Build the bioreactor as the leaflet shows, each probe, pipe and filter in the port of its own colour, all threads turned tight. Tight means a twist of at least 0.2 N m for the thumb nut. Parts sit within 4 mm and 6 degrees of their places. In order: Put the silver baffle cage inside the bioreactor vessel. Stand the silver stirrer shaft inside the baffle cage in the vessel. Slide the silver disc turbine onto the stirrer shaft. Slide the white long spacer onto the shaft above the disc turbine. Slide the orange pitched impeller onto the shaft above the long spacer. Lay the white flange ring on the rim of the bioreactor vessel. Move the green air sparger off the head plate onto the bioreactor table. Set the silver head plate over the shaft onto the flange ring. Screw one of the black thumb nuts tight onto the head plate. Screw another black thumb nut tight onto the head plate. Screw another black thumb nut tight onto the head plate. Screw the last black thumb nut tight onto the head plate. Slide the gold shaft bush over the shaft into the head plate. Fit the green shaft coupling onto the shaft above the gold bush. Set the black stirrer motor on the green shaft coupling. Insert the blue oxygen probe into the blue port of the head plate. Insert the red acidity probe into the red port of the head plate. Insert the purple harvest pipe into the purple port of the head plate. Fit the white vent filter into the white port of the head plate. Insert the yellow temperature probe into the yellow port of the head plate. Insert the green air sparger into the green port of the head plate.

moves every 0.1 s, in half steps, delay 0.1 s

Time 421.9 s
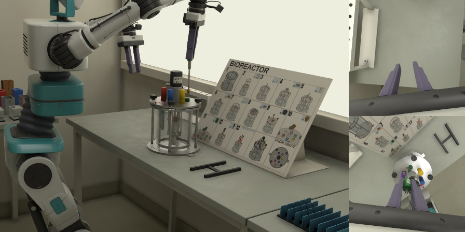C514 R516563736490599503474500403020e477512677 L456597846519597482432500427034e372556864

L500500498
hold
R500502498
R498508486
R493516475
R494518481
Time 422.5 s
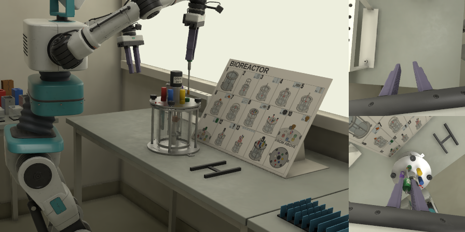C514 R516565734490599503474500403020e477512675 L456597845519597482431500427034e372556864

R499518492
R500520500
R500518502
R500510500
hold
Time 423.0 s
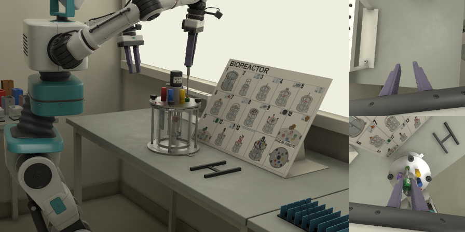C514 R515569733490599503474500403020e478513671 L456597845519597482431500427034e372556864

hold
hold
R500526500e501502494
R500552500
R500568500
R500574500
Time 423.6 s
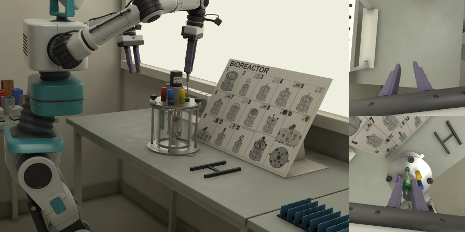C514 R515577733490599503474500404020e479514670 L456597845519597482431500427034e372556864

R500572500
R500562500
R500554500
R500548500
R500540500
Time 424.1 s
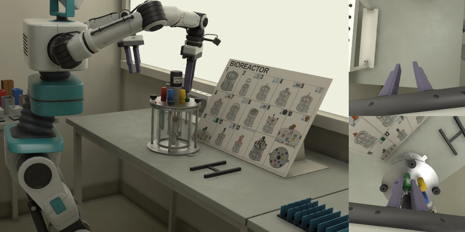C514 R515595733490599503474500404020e482521667 L456597845519597482431500427034e372556864

R500530500
R500516500
hold
hold
R500508500500500500512
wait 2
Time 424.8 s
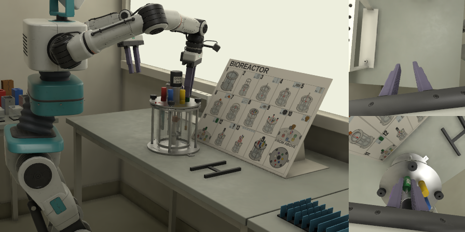C514 R515600733490599503474500404020e483523667 L455597845519597482431500427034e372556864

hold
hold
hold
R500494500
R500474500
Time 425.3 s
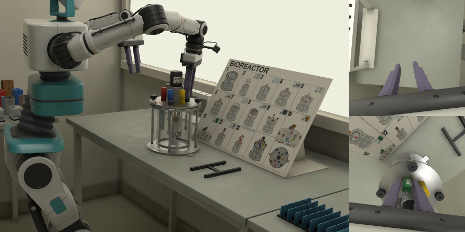C514 R515601733490599503474500404032e483524667 L456597845519597482431500427034e372556864

R500452500
R500438498
R501434492500506500500e486470498
R506444464502530502500e483472472
R513460435502552504500
